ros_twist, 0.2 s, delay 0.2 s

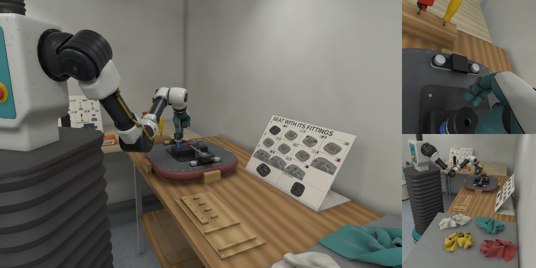R 599 -246 148, 0 0 -100, 99 13 0, 56, tips 15 11 124, 24 81 125, 6 81 125, -10 41 62, -21 39 58. Base. Camera -567 -588 473, 95 19 -26, 20 -98 2

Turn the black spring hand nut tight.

twist: {linear: {x: 0.062, y: 0.053, z: 0.004}, angular: {x: 0.00, y: 0.00, z: 0.00}}
gripper: {position: 0.052}
thumb: {thumb_x: 0.003, thumb_y: 0.015, thumb_z: 0.003}
index: {index_x: 0.000, index_y: 0.000, index_z: 0.000}
middle: {middle_x: 0.000, middle_y: 0.000, middle_z: 0.000}
ring: {ring_x: 0.000, ring_y: 0.000, ring_z: 0.007}
little: {little_x: 0.000, little_y: 0.000, little_z: 0.000}
cmd_vel: {linear: {x: 0.000, y: 0.000}, angular: {z: 0.00}}
